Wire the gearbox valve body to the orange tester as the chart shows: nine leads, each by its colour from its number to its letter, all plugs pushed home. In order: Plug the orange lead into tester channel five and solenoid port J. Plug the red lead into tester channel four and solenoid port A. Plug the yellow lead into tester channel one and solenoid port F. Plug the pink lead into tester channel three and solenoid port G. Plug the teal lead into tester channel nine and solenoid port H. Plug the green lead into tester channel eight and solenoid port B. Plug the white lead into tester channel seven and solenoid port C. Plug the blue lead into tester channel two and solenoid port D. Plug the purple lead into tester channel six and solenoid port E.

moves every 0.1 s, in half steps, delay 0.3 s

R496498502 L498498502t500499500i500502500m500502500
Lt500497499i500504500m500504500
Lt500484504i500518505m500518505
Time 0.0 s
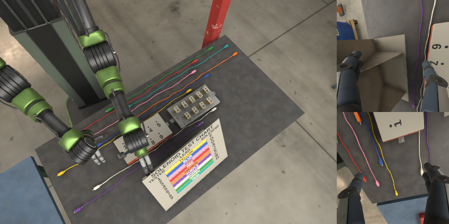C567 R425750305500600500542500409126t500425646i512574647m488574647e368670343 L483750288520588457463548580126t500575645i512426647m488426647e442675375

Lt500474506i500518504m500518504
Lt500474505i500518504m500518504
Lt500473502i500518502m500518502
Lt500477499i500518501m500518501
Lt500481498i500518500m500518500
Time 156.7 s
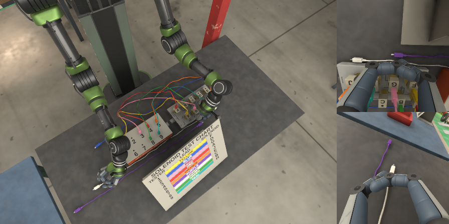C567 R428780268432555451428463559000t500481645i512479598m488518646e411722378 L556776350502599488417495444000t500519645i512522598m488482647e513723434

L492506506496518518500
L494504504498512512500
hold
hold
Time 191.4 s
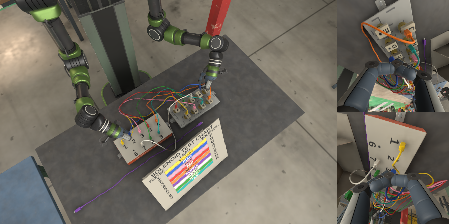C567 R457762321541591507424529559000t500487646i512479598m488507643e392731408 L553761389470593477511479403000t500511645i512522598m488491643e495731461

hold
L498500502
hold
hold
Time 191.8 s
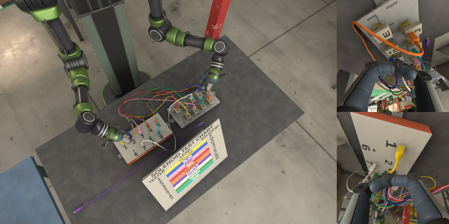C567 R458768322547588511427531562000t500487646i512479598m488507643e392731408 L553766389462589473513476404000t500511645i512522598m488491643e496731461

R498484500
R498466500
R498438500
R498420500
R502414494
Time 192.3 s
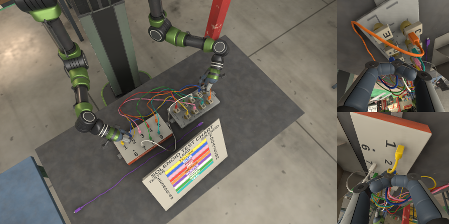C567 R457767322547588511428531562000t500487646i512479598m488507643e392732408 L553766389462589473513476404000t500511645i512522598m488491643e496731461

R510424486
R520448472
R528478460
R526518464
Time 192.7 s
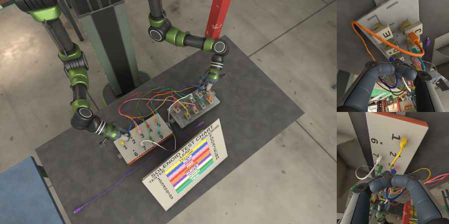C567 R458755321547588511428531562000t500487646i512479598m488507643e392731407 L553766389462589473513476404000t500511645i512522598m488491643e496731461

R516554478
R504576496
R494576508500500500500
R482558524
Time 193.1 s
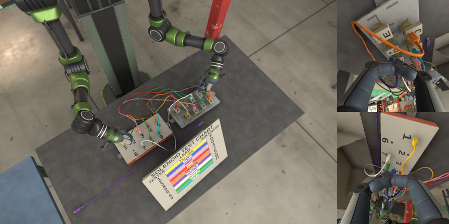C567 R462753315547588511427531561000t500487646i512479598m488507643e395730400 L553766389462589473513476404000t500511645i512522598m488491643e496731461

R472534536
R466516544
R466508546
R476510532
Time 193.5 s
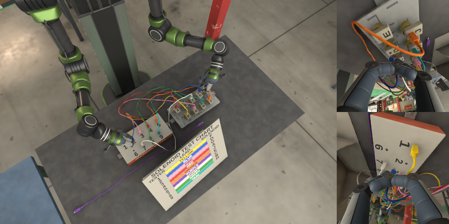C567 R461764317547588512427530562000t500487646i512479598m488507643e394731402 L553766389462589473513476404000t500511645i512522598m488491643e496731461

R490512516
R500514500
R506514492
R506508492
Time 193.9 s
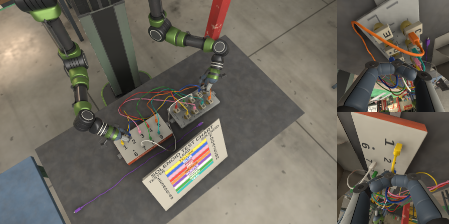C567 R456766323547588511427531562000t500487646i512479598m488507643e392732409 L553766390462589473513476404000t500511645i512522598m488491643e496731461

hold
hold
hold
R498504502496500498500 L498502500502500502500
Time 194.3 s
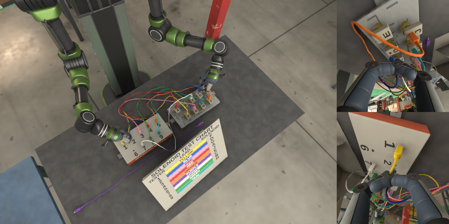C567 R457768322546588511427531562000t500487646i512479598m488507643e392732408 L553766389462589473513476404000t500511645i512522598m488491643e496731461

R498508502492500496500 L498506498504500504500
R498512504 L498510498506500504500
R498514502 L498512500504500504500
R498516502 L496514502
R498516502 L496514502
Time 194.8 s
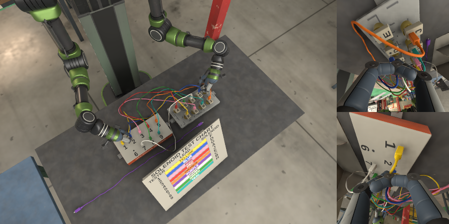C567 R457769322547588510428532561000t500487646i512479597m488507643e392732409 L553767389462589474513477404000t500511645i512522598m488491643e496731461

R498516502 L496514502
R498514502 L498512500
hold
hold
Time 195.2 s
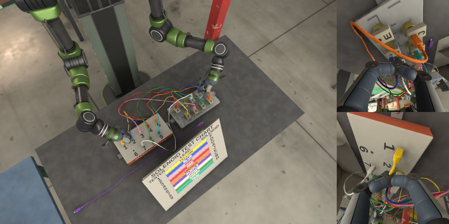C567 R457771322548587508428534560000t500486646i512478597m488507643e391732410 L553769389460588475513479403000t500511645i512522598m488491643e497731461

hold
L496504502
hold
L496504502
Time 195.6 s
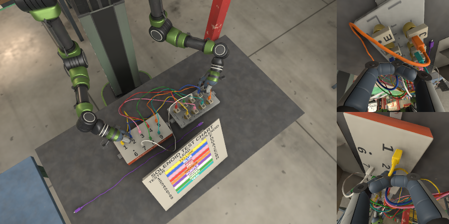C567 R457772322548587508428534560000t500486646i512478597m488507643e391732410 L553770389460588475513479403000t500511645i512522598m488491643e497731460

Rt500516495m500485492
Rt500517494
hold
Rt500515494
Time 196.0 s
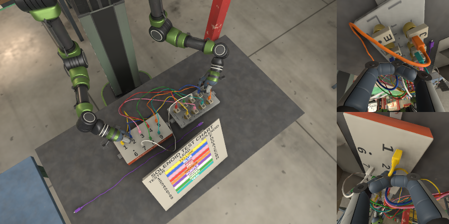C567 R457772322548587508428534560000t500486646i512478597m488507643e391732410 L553770389460588475513479403000t500511645i512522598m488491643e497731461

Rm500483491
hold
hold
hold
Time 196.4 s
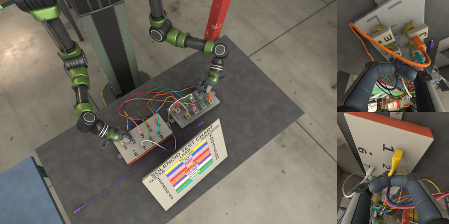C567 R457772322548587508428534560000t500488646i512478597m488509643e391732410 L553770389460588475513479403000t500511645i512522598m488491643e497731461

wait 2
R500510504 L496508500
R500514504 L496512500
R500520504 L496518502
R500522502 L496520502
R500522502
hold
R498510504 L496508500
R498506504 L496504500
